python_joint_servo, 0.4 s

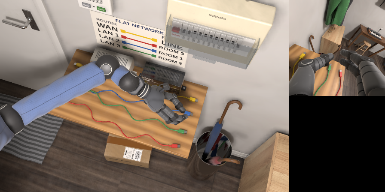R joints 41 -2 62 93 65 -14 26, 512 -909 178, -27 -78 -56, -94 10 31, 18, tips 0 -21 177, 15 19 178, -15 19 178. Torso joints 922. Base. Camera 34 -766 1432, 40 0 -91, 0 -100 0
arm.servo_j([0.718, -0.033, 1.081, 1.629, 1.127, -0.246, 0.455])
arm.gripper.move(0.018)
arm.move_thumb(0.000, -0.021, 0.177)
arm.move_index(0.015, 0.019, 0.178)
arm.move_middle(-0.015, 0.019, 0.178)
torso.move(0.922)
base.move(0.000, 0.000, 0.000)

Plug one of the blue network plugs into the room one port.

arm.servo_j([0.728, 0.003, 1.099, 1.450, 1.073, -0.193, 0.584])
